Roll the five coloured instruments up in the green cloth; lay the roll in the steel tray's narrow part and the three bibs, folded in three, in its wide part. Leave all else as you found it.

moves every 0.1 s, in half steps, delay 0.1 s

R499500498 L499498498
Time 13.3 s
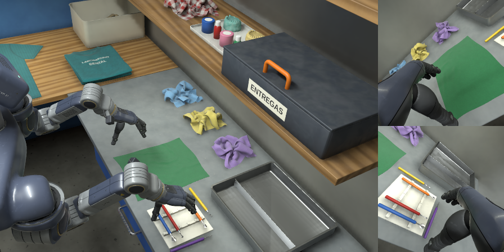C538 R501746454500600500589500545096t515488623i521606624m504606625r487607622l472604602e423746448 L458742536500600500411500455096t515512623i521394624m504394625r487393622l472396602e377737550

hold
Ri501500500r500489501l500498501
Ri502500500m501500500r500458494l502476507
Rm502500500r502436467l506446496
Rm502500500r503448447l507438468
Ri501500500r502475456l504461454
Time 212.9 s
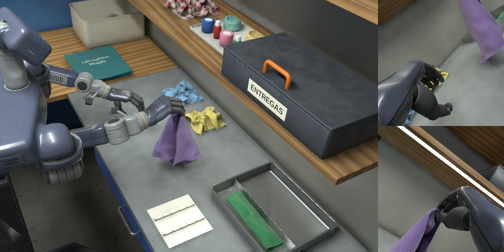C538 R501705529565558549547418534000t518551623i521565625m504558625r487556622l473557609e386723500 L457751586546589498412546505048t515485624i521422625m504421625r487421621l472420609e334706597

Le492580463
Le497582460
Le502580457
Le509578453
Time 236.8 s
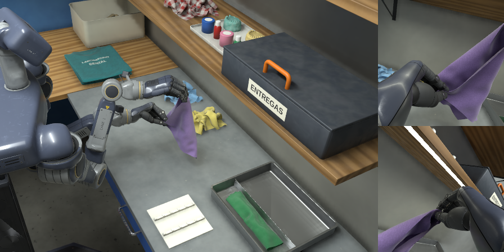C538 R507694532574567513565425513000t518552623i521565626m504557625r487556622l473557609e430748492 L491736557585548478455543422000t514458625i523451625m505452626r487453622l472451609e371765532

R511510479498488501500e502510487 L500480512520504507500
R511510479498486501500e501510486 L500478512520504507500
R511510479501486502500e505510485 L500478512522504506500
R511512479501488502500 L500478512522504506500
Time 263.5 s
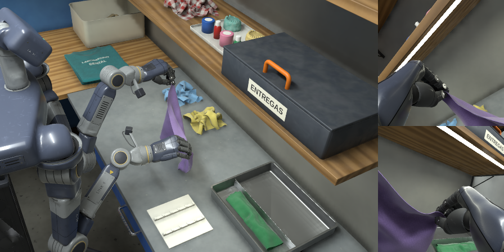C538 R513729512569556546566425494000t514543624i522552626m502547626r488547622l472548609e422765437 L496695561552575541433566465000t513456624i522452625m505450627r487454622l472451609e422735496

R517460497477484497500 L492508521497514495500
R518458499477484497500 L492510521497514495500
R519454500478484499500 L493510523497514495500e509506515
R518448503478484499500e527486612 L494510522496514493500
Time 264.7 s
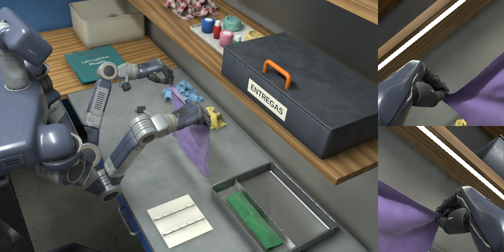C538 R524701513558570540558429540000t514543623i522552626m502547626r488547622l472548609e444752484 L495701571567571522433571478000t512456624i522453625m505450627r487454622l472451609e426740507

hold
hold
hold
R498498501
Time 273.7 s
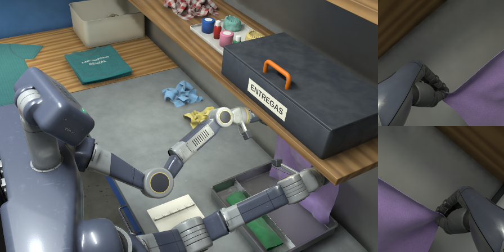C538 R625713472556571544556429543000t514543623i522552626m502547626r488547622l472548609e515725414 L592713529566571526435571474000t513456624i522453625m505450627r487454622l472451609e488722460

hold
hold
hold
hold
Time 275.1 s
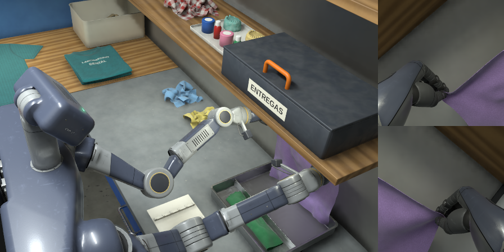C538 R624714471556571544556429543000t514543623i522552626m502547626r488547622l472548609e514727414 L591714528566571526435571474000t513456624i522453625m505450627r487454622l472451609e487723459

R478516487 L477516488
R476516486 L476518486e491516485
R476516486 L476516486
R476514486 L476514486
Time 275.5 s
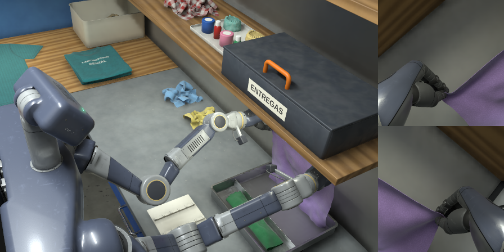C538 R620717469556570544556429543000t514543623i522552626m502547626r488547622l472548609e511731413 L587717526566571526435571473000t513456624i522453625m505450627r487454622l472451609e485727456

R476514486 L476516486
R476514486 L476514486
R476514486e481518500 L477514488
R477516485 L477516488
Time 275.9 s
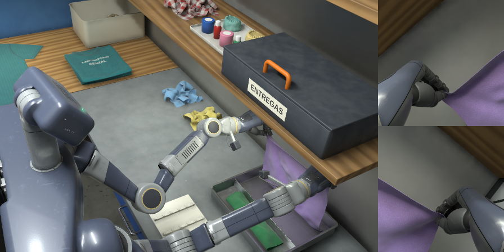C538 R615721466556570544556429543000t514543623i522552626m502547626r488547622l472548609e506737412 L582721523566570526435571474000t513456624i522453625m505450627r487454622l472451609e482732453

R478518487 L477518488
R478518487 L478518487
R478518487 L478518487
R479520489 L479520489
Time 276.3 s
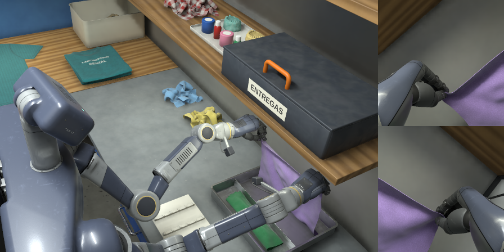C538 R610725463556570544556429543000t514543623i522552626m502547626r488547622l472548609e501743410 L577725520566570526435571473000t513456624i522453625m505450627r487454622l472451609e476738450

R479520489 L481522491
R482522490 L481522491
R482522490 L482520490
R485518490 L483520491
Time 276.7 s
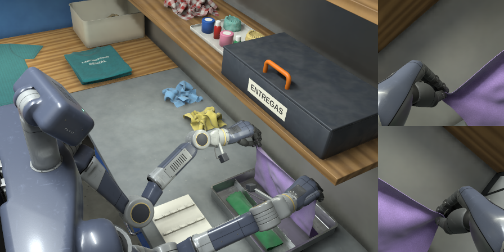C538 R606731461556570544556429543000t514543623i522552626m502547626r488547622l472548609e497747407 L573731518566570526435571474000t513456624i522453625m505450627r487454622l472451609e472743448

R488518491 L487518494
R490516494 L490516494
R491512496 L491512496
L495506499
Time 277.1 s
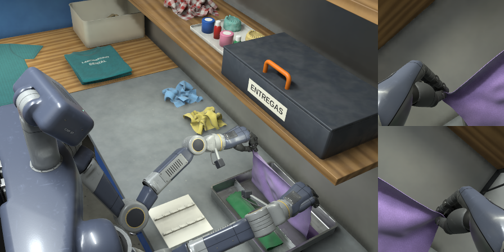C538 R604734460556571544556429543000t514543623i522552626m502547626r488547622l472548609e495750405 L571734517566571526435571474000t513456624i522453625m505450627r487454622l472451609e469745448

hold
L497498499
hold
hold
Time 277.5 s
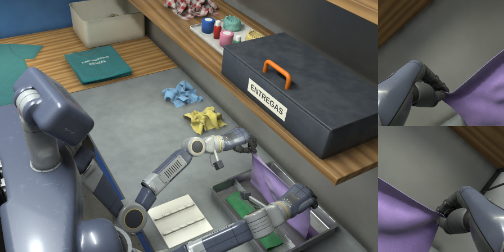C538 R603735460556571544556429543000t514543623i522552626m502547626r488547622l472548609e494750405 L571735517566571526435571473000t513456624i522453625m505450627r487454622l472451609e468746448

hold
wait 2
R494504497 L494504497
R490510494 L491510496
R490516494 L490516494
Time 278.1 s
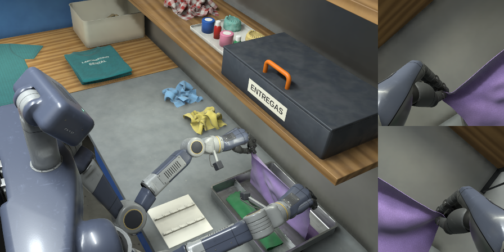C538 R603736459556571544556429543000t514543623i522552626m502547626r488547622l472548609e494750404 L570736516566571526435571473000t513456624i522453625m505450627r487454622l472451609e468746447

R492520495 L492520495e491506496
R500522500 L500522500
R509522504 L508522505
R513522506 L512522509
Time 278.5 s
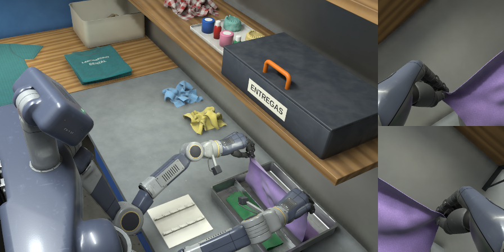C538 R602741459556570544556429543000t514543623i522552626m502547626r488547622l472548609e492752402 L570741516566570526435571474000t513456624i522453625m505450627r487454622l472451609e465748447

R514518508 L513520511
R515516510 L515516510
R515514510 L515516510
R515514510 L515516510
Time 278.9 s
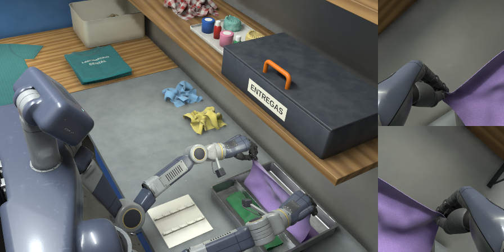C538 R606745461556571544556429543000t514543623i522552626m502547626r488547622l472548609e494752402 L574745518566571526435571473000t513456624i522453625m505450627r487453622l472451609e466748450

R517516509 L515514510
R515516510 L515516510
R514516508 L514516508
R514516508 L515516510
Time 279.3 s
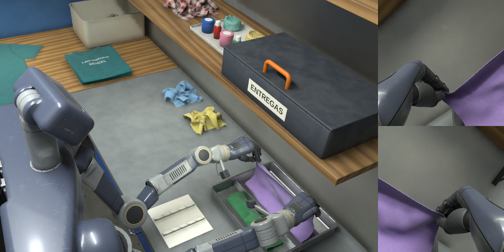C538 R611750464556571544556429543000t514543623i522552626m502547626r488547622l472548609e498750402 L578750521566571526435571473000t513456624i522453625m505450627r487453622l472451609e468748454

R514516508 L515516510
R516516507 L514518508
R515516510 L514518508
R515516510 L515516510
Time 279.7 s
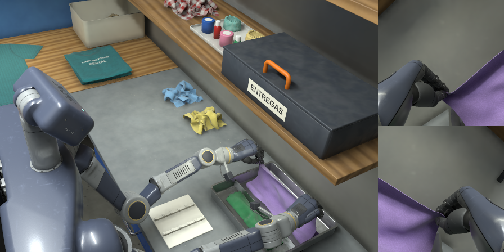C538 R614753466556571544556429543000t514543623i522552626m502547626r488547622l472548609e501748401 L581754523566571526435571473000t513456624i522453625m505450627r487454622l472451609e469747457

R512516509 L515516510
R513514506 L511514507
R510512506 L510512506
R508508505 L508508505
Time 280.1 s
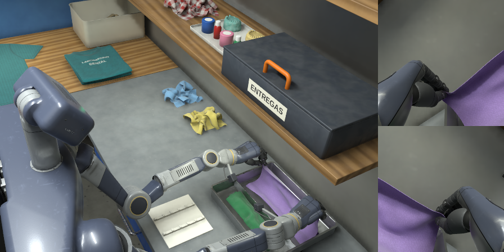C538 R618758468556571544556429543000t514543623i522552626m502547626r488547622l472548609e505746400 L585758525566571526435571473000t513456624i522453625m505450627r487454622l472451609e470747462

R505506504 L505508504
R502504499
hold
hold
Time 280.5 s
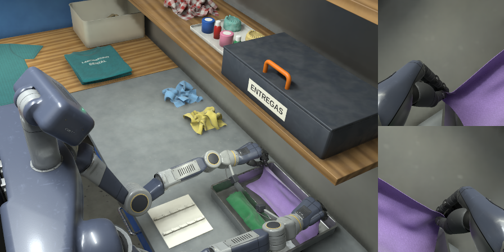C538 R619759468556571544556429543000t514543623i522552626m502547626r488547622l472548609e508745399 L586759526566570526435571474000t513456624i522453625m505450627r487454622l472451609e470746465

L497498499
hold
R498498501
R504500502 L503500501
R508502502 L510504501
R509508504 L514510504
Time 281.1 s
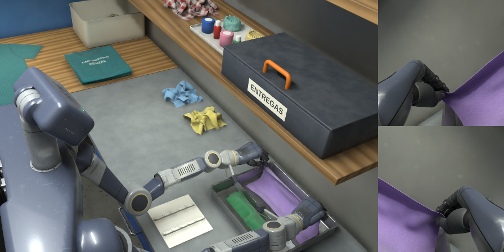C538 R620760469556571544556429543000t514543623i522552626m502547626r488547622l472548609e509745399 L587760526566571526435571474000t513456624i522453625m505450627r487454622l472451609e470746466

R510516501 L511516503
R503520498497500502500 L503520501499500503500
R495518496494500506500 L494522497497500506500
R487516494495500508500 L489514493496500509500
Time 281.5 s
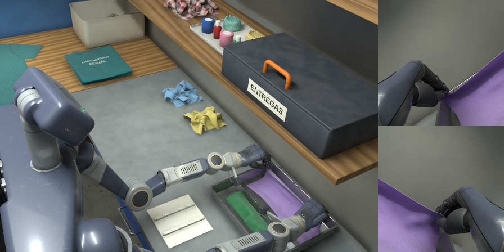C538 R622764470555572542557431544000t514543623i522552626m502547626r488547622l472548609e512742398 L589764527565572526433570473000t513456624i522453625m505450627r487454622l472451609e471745469

R483512491495500508500 L486510492496500509500
R481506491493500509500 L484508489496500509500
R479504489493500509500 L479506489496500509500e513488467
R477504488493500509500 L478504487497500511500
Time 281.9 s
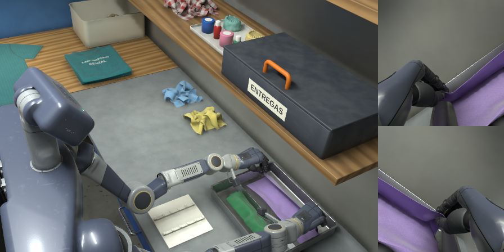C538 R619767468551576540560435547000t514543623i522552626m502547626r488547622l472548609e510744399 L587767525560576524429565471000t513456624i522452625m505450627r487454622l472451609e472744464

R477504488492500507500 L478504487497500511500
R477504485492500507500 L476504486496500509500t506472486i497515493m500512493r501503498
R476504486493500509500 L476506486496500509500t505477490i497513494m500510494
R478500487495500508500 L477508488496500509500t504483493i498510496m500509495r501503498
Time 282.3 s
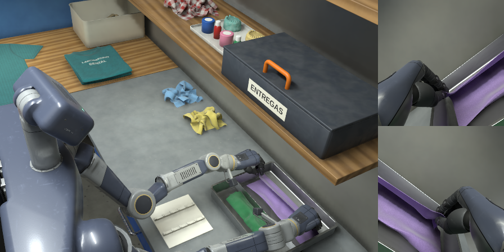C538 R615769465546581536564442550000t514544623i522552626m502548626r488547622l472548609e505746401 L582768522554581522425559470000t513456624i522452625m505450628r487452622l472451609e473743457

R482500490496500505500 L479508489495500508500t504489496i498507497m500507496r501503499
R486500492495500503500 L483508491t503494498i497503499m500506497r501502499
R489498493497500502500 L487508494498500504500
R492498495 L491508496
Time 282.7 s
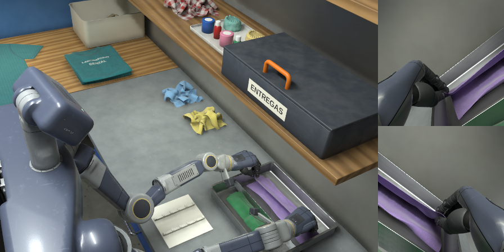C538 R610769463542585532567447552000t514544623i522552626m502548626r488547622l472548609e501748401 L578768520550584521422554469000t512456624i522452625m504449628r487448623l472451609e472743452

Li499505498m500507496
Lr501505498
hold
Rt505527486i497480491l500501500
R499494498t504517492i498488495m502497497r500504500l499505500 L498506497497500502500t503500500i499499500m500501498r500498499l499495501
R499492498t502497499i499504499m501510499r499513501l498514501 Lt503511501i500488501m500491498r500491499l499486501
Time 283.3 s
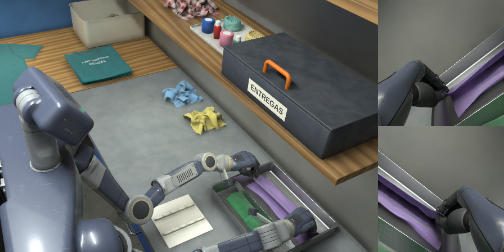C538 R610769462542585532567447552000t514544623i521553626m502547626r488547622l472549609e501749401 L577768519550584521422554469000t512456624i522451625m503449628r487447624l472451609e472743452

R499494498501498502500t501482501i500514500m500519501r498522502l499521501 L498506497497502502500t503518501i499483501m501486499r500488499l500481500
R497496499t500478502i499516500m501519500r500515500l500516500 L498502497t502519500i499482499m501483498r501486499
R495498499500500500500t500481502i499514499m502515500l501508499 L498498497t500512500i500488499m501489499r501489499l501493499
Rt500493500i499506499m502506499r501504498l502504499 Li500495499l501494499
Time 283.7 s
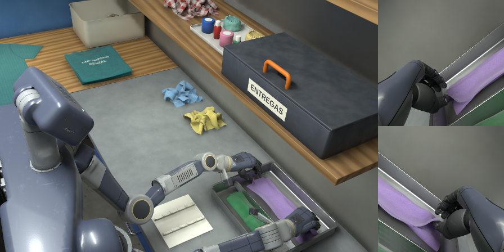C538 R610768462541585533567447552018t515531624i522564626m503564626r486566623l471567610e501748401 L577770519548586519421552468020t515471625i521436626m504436626r487436622l471434610e472743452

R492498498l501503499 L494496497t500501500r500498500
R491494496t500501500 L492496495
R490494494498500501500l500501500 L490494494t500499500
R489492493498500504500 L489492493499500503500
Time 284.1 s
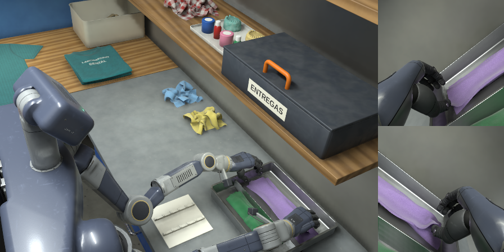C538 R609768461542585533567447552031t515524624i521570625m505570625r487569621l472571609e500749401 L576769518549585519421552468030t515476624i521431625m504431625r487430622l472428609e472743451

R486486492498500504500 L486486492499500505500
R481480491498500504500 L482480490499500505500
R479472489496500505500 L479470489497500506500
R479462489494500506500 L479462489497500506500e514480480
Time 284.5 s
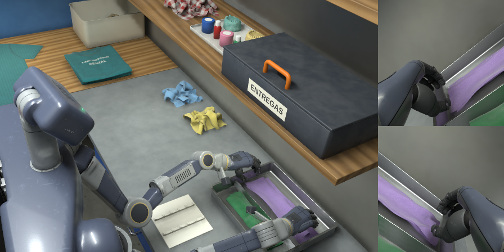C538 R605765459539587531569450553031t515524625i521570625m505570625r487570621l472572609e498750401 L572766516545587518419549468030t515476624i521431625m504431625r487430622l472428609e472743447

R479454489494500506500 L482454490497500506500e518476480
R482450490495500508500 L481450491496500509500
R483450491495500508500 L483450491
R487452494 L487454494499500505500
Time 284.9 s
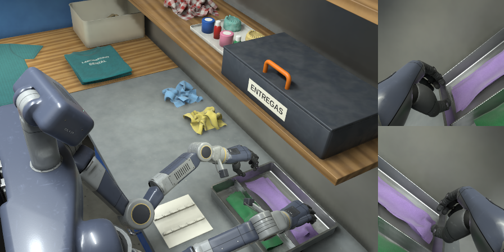C538 R602756457535590527571455555031t515524625i521570625m505570625r487570621l472572609e498749403 L569757514541590516416544467030t515476624i521431625m504431625r487430622l472428609e474739444

R490466494 L490466494
R494480497 L494478497
R497490499 L496490498
hold
